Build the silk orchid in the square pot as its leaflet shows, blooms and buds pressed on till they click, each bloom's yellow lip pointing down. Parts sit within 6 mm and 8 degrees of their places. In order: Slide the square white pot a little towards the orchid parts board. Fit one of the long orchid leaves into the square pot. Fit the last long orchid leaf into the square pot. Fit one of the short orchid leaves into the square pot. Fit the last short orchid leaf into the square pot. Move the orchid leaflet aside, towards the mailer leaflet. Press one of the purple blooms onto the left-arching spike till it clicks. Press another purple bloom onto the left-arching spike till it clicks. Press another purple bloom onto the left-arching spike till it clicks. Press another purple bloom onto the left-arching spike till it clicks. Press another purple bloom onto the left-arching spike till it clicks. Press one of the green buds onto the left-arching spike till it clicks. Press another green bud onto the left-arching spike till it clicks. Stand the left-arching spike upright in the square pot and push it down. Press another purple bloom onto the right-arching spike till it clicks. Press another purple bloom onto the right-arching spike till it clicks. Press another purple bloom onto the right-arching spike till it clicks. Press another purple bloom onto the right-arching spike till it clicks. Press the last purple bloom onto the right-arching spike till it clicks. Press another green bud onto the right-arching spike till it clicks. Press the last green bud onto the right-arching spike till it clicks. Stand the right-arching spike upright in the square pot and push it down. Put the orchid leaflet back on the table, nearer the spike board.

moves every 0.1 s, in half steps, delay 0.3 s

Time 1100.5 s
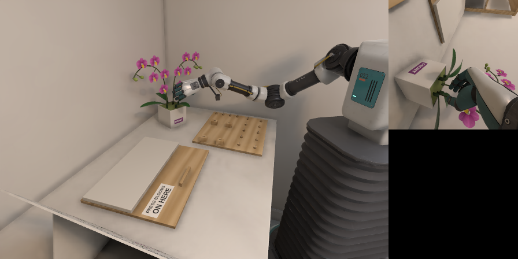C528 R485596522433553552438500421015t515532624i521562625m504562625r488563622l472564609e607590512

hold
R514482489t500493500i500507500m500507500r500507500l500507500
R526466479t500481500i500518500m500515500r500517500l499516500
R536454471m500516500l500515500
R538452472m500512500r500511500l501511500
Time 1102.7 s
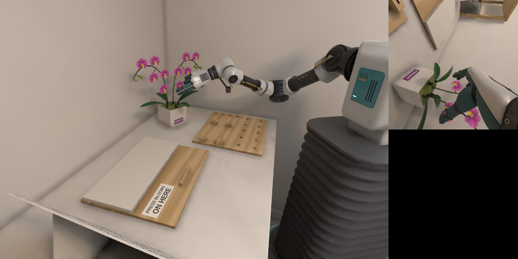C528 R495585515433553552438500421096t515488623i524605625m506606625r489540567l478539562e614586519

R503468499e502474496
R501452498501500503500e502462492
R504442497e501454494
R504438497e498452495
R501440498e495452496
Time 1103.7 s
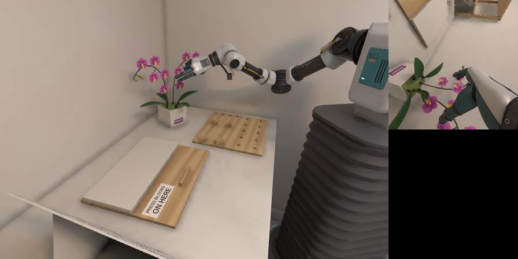C528 R495565515433553552438499421096t515488623i524605624m506606625r490540566l478539560e613571517

R503454499e501454498
R501456498e501456498
R501458498e501456498
R502456496e501456498
R502458496e503456499
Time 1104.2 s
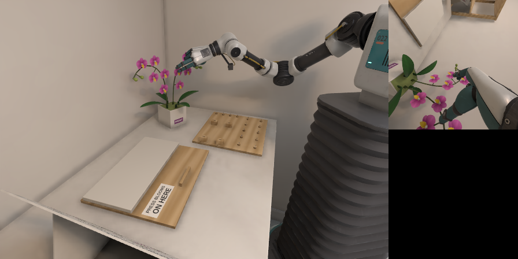C528 R495554515433553552438500421096t515488623i524605624m506606625r490540566l478539560e613560515

R502466496e504458497
R501480498
hold
hold
hold
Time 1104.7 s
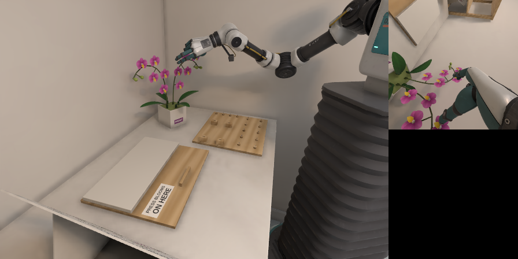C528 R495547515433553552438499421096t515488623i524605624m506606625r490540566l478539560e613551514

R502492496500500500500
R502492496
B501501501
B504504507
B510511517
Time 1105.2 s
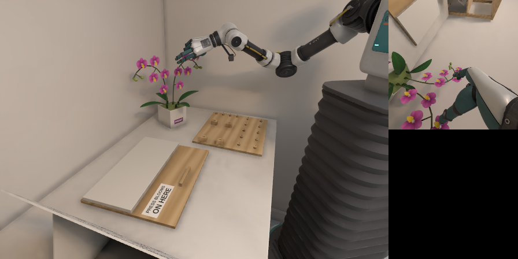C528 R495547515433553552438500421096t515488623i524605624m506606625r490540566l478539560e613551514

B518519528
B525528539
B531535550
B535540558
B540545566
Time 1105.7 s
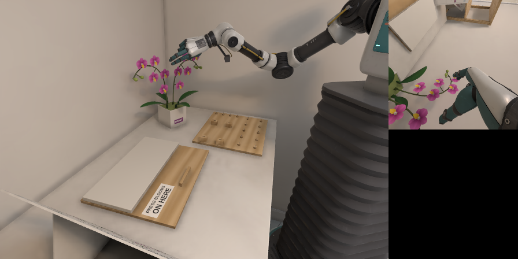C528 R483547495429553547445499417096t515488623i524605624m506606625r490540566l478539560e600552501

B542549571
B544553575
B545554577
B545553576
B544552575
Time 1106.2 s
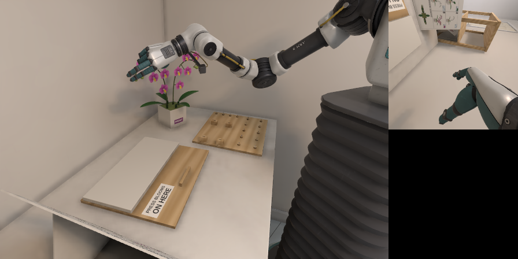C528 R454547421420553529466500406096t515488623i524605624m506606625r490540566l478539560e567551457

B541549569
B538544563
B534539556
B528532547
B522525538
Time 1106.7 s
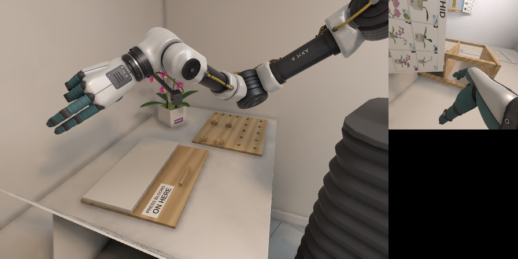C528 R445547330415553506493500400096t515488623i524605624m506606625r490540566l478539560e544551402

B516517526
R503496505 B509509514
hold
hold
hold
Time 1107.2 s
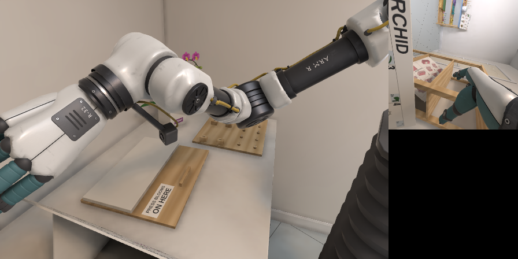C528 R448547297415553497504500400096t515488623i524606624m506606625r490540566l478539560e538550375

hold
hold
hold
hold
hold
